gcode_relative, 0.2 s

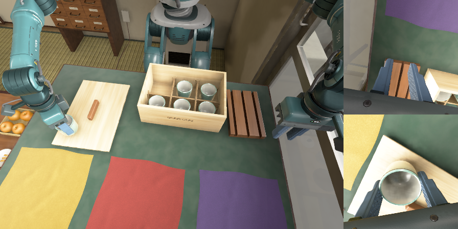R 582 -317 799, 0 0 -100, -73 -68 0, 56. L 592 324 923, 0 0 -100, 0 -100 0, 26. Base. Camera 828 56 1342, -52 -5 -85, -12 99 2

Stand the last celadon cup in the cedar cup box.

T1 G91 G1 X0.1 Y0.1 Z3.8 A0.0 B0.0 C0.0 S46.7
